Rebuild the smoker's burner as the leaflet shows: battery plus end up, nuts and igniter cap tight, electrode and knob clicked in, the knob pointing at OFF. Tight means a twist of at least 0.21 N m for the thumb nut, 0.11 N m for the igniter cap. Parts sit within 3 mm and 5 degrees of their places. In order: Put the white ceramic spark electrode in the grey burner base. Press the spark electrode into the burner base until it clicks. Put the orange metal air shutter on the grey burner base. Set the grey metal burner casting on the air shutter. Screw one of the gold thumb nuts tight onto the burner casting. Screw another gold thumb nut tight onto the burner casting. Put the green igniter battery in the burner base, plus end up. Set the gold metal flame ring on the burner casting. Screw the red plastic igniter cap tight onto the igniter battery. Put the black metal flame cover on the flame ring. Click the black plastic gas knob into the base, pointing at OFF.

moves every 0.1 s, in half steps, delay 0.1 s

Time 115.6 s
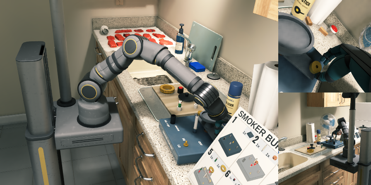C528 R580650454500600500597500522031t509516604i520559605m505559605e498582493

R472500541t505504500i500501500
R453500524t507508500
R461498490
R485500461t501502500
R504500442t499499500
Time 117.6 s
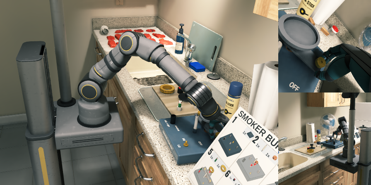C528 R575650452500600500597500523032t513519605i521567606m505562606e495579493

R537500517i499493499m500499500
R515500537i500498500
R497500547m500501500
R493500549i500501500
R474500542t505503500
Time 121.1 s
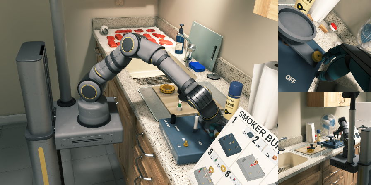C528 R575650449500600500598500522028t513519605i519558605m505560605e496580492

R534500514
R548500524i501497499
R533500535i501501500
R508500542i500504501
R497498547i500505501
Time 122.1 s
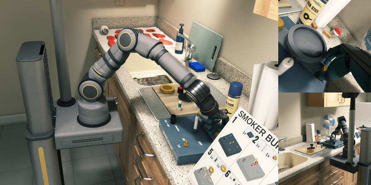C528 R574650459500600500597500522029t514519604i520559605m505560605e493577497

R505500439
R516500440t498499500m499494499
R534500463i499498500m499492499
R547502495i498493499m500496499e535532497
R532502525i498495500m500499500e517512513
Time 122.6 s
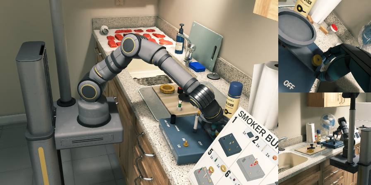C528 R578650450500600500597500523029t513519604i521562605m505559605e497580492

R510500541i499499500m500501500e496492525
R495498548
R487498549
R465498539t506504500m500501500
R455500515t507508500i501500500
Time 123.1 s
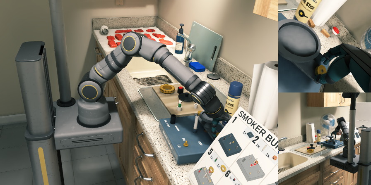C528 R579650458500600500597500522034t509513604i519560605m505560605e497580496

R466500480t503505500
R491500454t500501500
R505500439
R516502440m499494499
R536500463i499498500m499492499
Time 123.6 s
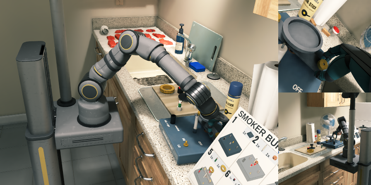C528 R575650454500600500597500523033t513519604i522565606m506565606e495578495

R547500495i497493499
R532500525i498495499m500499500
R508500542i500499500m500501500
R495500548
R487500549
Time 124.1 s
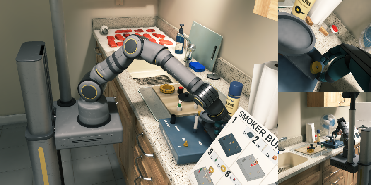C528 R580650454500600500597500522031t509516604i520560605m505559605e499582493

R465500539t506504500
R455498515t507508500e467472515
R466498480t503504500
R491500454t500501500
R505500439
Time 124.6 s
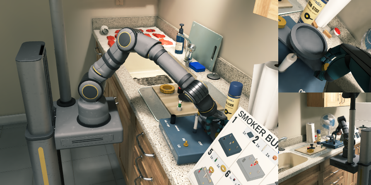C528 R574650458500600500597500523030t514519604i520560605m506563606e493576497

R515502438
R534502463m499492498
R547502495i498493499m500496499
R532500527i499495499m500499500
R508500542i500499500m500501501
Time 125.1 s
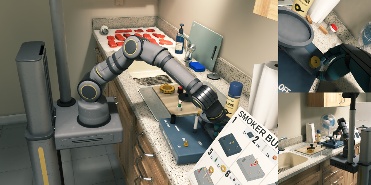C528 R580650451500600500597500523028t513519604i520560605m505559605e499582492

R495498548
R489498548m500501500
R467500539t506504500
R455500515t506508500
R466500480
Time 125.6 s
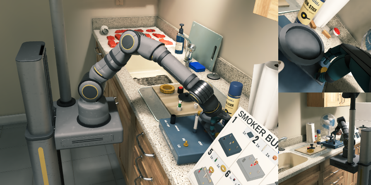C528 R577651460500600500597500522031t513517605i520560605m505560605e495578497

R489498455t500501500
R505500439t499499500
R514500441m499494499
R536502463t499499500m499492499e537536483
R547502495i498493499e535532497
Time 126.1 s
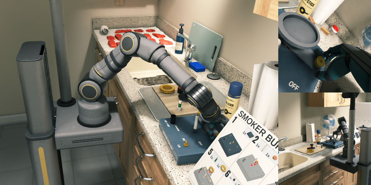C528 R576650451500600500597500523032t513519605i522566606m506561605e496579493

R532500525i498495499m499500500e515512514
R508500542i499499500m500501500
R494498546
R489498548t503502500
R466498537t506505500
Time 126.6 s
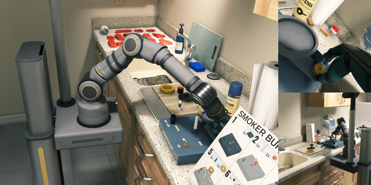C528 R580651456500600500597500522034t508513605i520560605m505560605e498581495

R452500514t506508500
R466500480
R491500454t500501500
R505500439
R502502438
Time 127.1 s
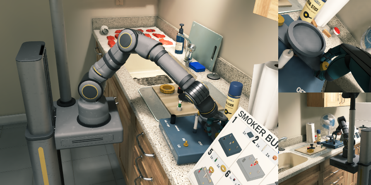C528 R574650456500600500597500523031t514519605i520560606m507566606e494577496

R497502454m499493498
Ri499492499
R497500492i499490499m500499500
Ri499490499m500501501
Ri499490498
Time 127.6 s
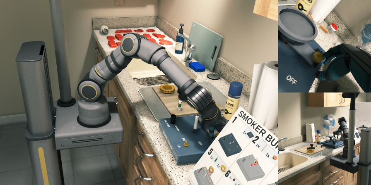C528 R575651449500600500597500522030t513519605i520565606m505559605e496580492

Ri500490498
Ri500491498
hold
hold
hold
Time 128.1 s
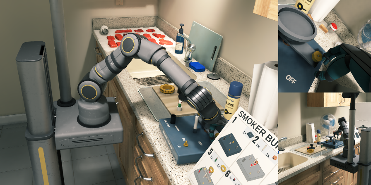C528 R575651449500600500598500522028t513519605i519560605m505560606e497580492

R527498510
R549498519i501494499
R542500532i501496499
R515502539i501501500
R496500546i500505501
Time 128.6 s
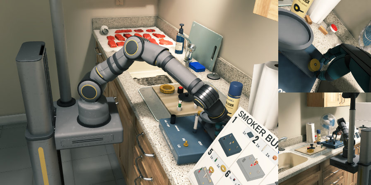C528 R581651452500600500597500522026t512519605i520554604m505560606e499583493

R491498549i500506502
R472498543t506502500i500504501
R453500529t509506500e465468520
R460500493t506507499i500501500
R487500467t501502500
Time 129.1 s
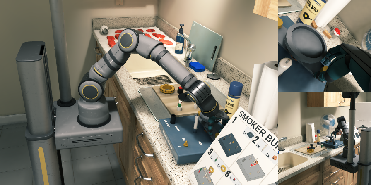C528 R575651460500600500597500523029t513518605i520559605m505560606e494577497

R514500466t499500500
R523502475500494500500t498497500i500502500m499498499
R519500487500462500500m499496498
R512500498500430500500
R504500499500436500500
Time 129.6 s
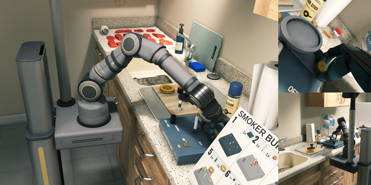C528 R577651455500600500594500535032t513517604i520562605m505561605e497580494

Rm500501500
hold
Rt500503500i500497500m500498500
Rt500505500i500494500m500496500
hold
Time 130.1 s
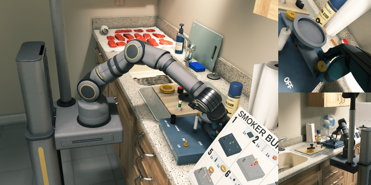C528 R577651455500600500584500555030t513518604i520560605m505561605e500585489

Rt500504500i500494500m500496500
Rt500504500m500496500
Rt500499500i500499500m500496501
Rt500501500i499498499m500501500
Rt501512497i499492498m500496498
Rt502524492i498487496m500491496
Rt503531487i497483494m499486494
R500500500500502500500t503529488i497483494
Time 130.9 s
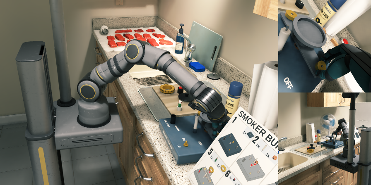C528 R577651455500600500584500554019t512523604i520555606m506555605e500585489

R500500500500520500500t504529488i497482494
R502498499500540500500
R502498499500556500500
R502498499500560500500
R502500499500562500500
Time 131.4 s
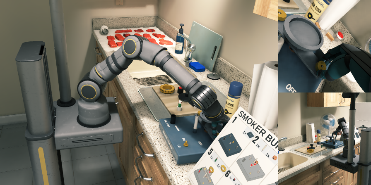C528 R577651455500600500594500533018t510524604i520554606m504554604e498582492

R501500497498562501500
R501500497498562501500t509529488e487484549
R501498497498558501500
R501498497500540500500
R501498497500522500500t511530487
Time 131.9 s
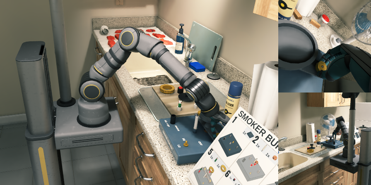C528 R577651455500600500599500489018t507524604i520553605m505555604e495577501

hold
hold
Rt513530487
R499500498500504500500
R499500498500526500500
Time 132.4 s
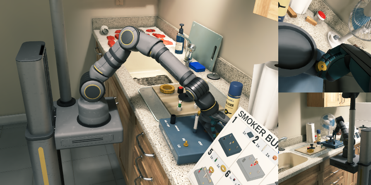C528 R577651455500600500599500483018t507523604i520553605m505555604e494577503

R499500498500546500500
R499500498500542500500t514530487
hold
hold
Rt515530486
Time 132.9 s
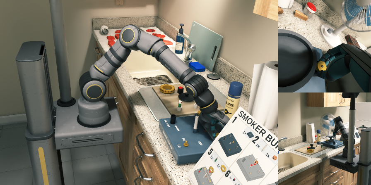C528 R577651455501600500593500462018t507524604i520554606m505555604e495577509

hold
R499500498499506503500
R499500498501524502500t516530486i497483493
R499500498500540500500
R500500500500538500500
hold
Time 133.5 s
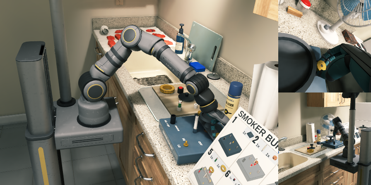C528 R577651455500600500586500450017t509524604i521555606m504553604e496579512

Rt517529486i496480492
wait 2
Rt513523491i495484494m500493497
Rt505508498i497495498m500498499
Rt500499500i499501500m500501500
Rt500499500i500501500m500502500
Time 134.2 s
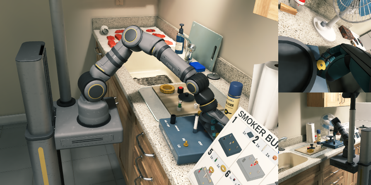C528 R577651454500600500583500445017t508525604i523555606m504552604e497580515

Rt501499500i500502500m500502500
Rt501498500i500502500m500502500
R503500501t502495500i499506500m500506500
Rt504493501i498506500m501509501
Rt504495501i498504500m501509501
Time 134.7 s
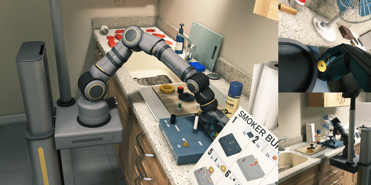C528 R577651455500600500583500444025t508520604i523559606m504557604e497580515

Rt503498501m501503501
R500500500500492500500t502500500m501499500
R500502500500456500500t501501500i499499500e487480454
R500500500500416500500m500499500
R499496498500386500500
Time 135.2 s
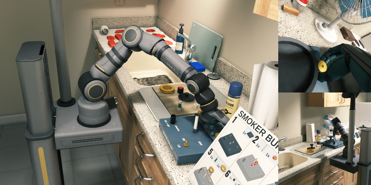C528 R577651455499600500587501451034t512516605i521563606m505563605e496579513

R501494497501374497500
R502494499501372497500
R502496499501378497500e540552419
R499498498501414497500
hold
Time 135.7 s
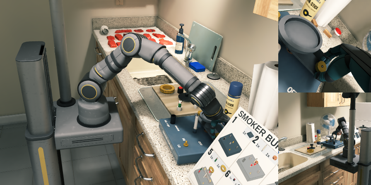C528 R577651455499600499593501537033t512516605i520562606m505562605e498581492

R498498501502486499500
Rt500503500i500496500m500498500
Rt500505500i500494500m500495500
R500500500t500505500i500494500
Rt500505500i500493500m500495500
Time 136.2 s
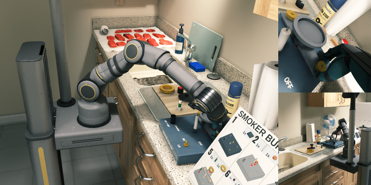C528 R577651455500600500584500555028t513519605i520559606m505560605e500585488

Rt500505500m500495500
Rt500499500i500499499m500495500
Rt501507498i499494498m500498499
Rt502520494i498488496m500493497
Rt503530488i497483494m500488494
Rt502524492i498486496m500490496
R500500500500502500500t503523492i498485496
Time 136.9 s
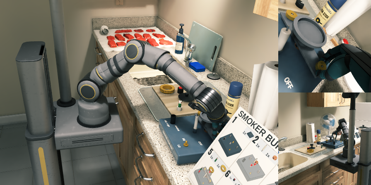C528 R577651455500600500584500554019t512523604i520555606m506555605e500585488

R500498500500520500500
R500500500500540500500m499490496
R500500500500556500500
R500500500500560500500
R501498497500562500500t506523491i497487495
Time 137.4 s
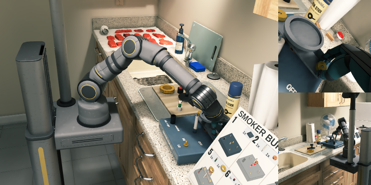C528 R577651455500600500594500533018t511523604i521552606m505556605e498581492

R501498496500562500500t506526490i496487495m499488495
R501498496498562501500t508529488i496486495m499485494
R502498493498560501500t509532486i496486494m499483493
R501498491497542499500m499482492
Rt512532485
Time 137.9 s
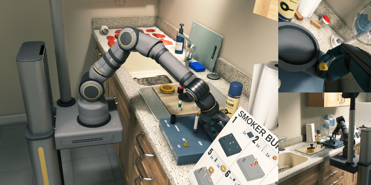C528 R577651456500600501599500489017t506524604i520550605m506557605e494577500

Rt514532485
R500498487500504500500
Rt516532485m498481491
Rt513525491i498491497m498486494
Rt505509498i499497499m499495498
Rt499500500i500501500m500501500
Rt500499500m500501500
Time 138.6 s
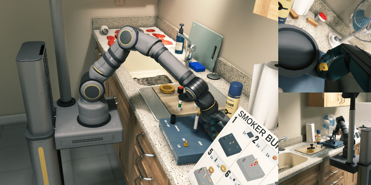C528 R577651456501600501599500484018t506524604i520550605m506558605e493576502

Rt500499500i499501500m500501500
Rt500498500i499501500m500502500
Rt501495500i499505499m500505500
Rt504491500i499510499m500508500
Rt506494500i499511499m499505500
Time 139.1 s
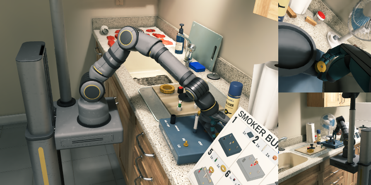C528 R577651455501600500599499483026t505520604i520556606m506561606e493576502

Ri500507500m499501500
R500498500t503500500i500502500
R500486500e501500510
R500472500t501500501e498498511
R501464502e495496510
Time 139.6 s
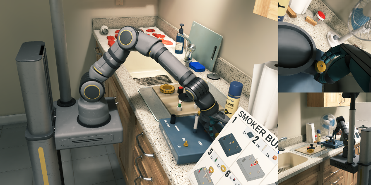C528 R577650455501600500599500483038t511514604i520565605m506565606e493576502

R500466500t501500500i500499500e493494504
R500476500e494496502
Re498498501
hold
hold
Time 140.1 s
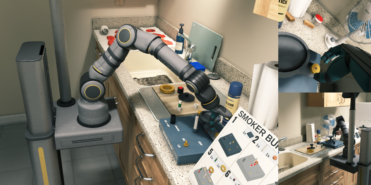C528 R577644455500600500599500483037t512514604i520564605m506565606e492576504

hold
Ri500501501m500499499
Rt500494501i499507502m499491496
Rt500485501i496516501m499479483
Rt500479500i495521499m499474466
Rt501481498i495517497m500483467
Ri498510498m500493478
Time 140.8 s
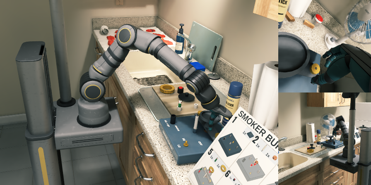C528 R577644455500600500599500483048t512501605i517579606m504543588e492576504

Ri498504499m501499490
Rm501499494
hold
R499488509t499510501i499495501m500500498
R492470522500496500500t499516501i499489501
